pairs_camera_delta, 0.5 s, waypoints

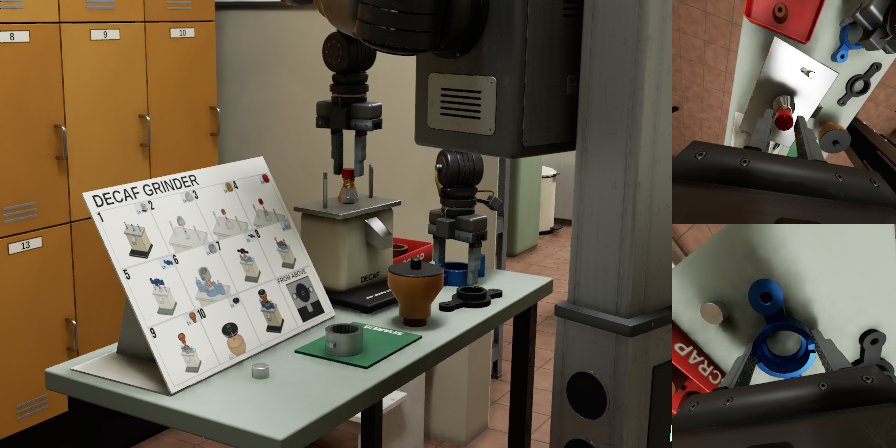R 232 96 1902, -1 98 21, 66 16 -73, 74. L 23 -100 1775, 0 98 22, 89 10 -45, 31. Base. Camera 510, 0 -98 -21

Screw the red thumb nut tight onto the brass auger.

R: position x=+0 y=+0 z=+0 rotation rx=-0.2 ry=-0.3 rz=-0.3 grip=-6 | L: position x=+0 y=+1 z=-1 rotation rx=+0.0 ry=-25.0 rz=-5.3 grip=-13 | base forward=+0 left=+0 turn_left=+0.0
